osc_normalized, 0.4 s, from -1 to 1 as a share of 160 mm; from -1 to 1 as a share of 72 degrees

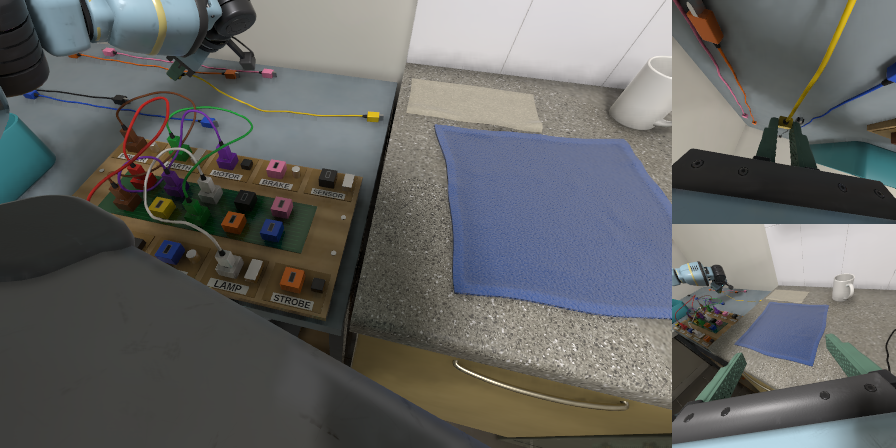R 413 -353 1101, 59 70 -40, 77 -64 1, 110. L 583 606 928, -12 75 -65, -96 -25 -12, 17. Base. Head 28 55. Camera 190 34 1264, 51 27 -82, 47 -88 0

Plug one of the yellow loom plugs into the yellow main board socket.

[0.000, 0.000, 0.000, 0.000, 0.000, 0.000, -1.00, -0.128, -0.507, 0.452, -0.171, -0.288, 0.083, 1.00, 0.000, 0.000, 0.000, 0.000, 0.000]
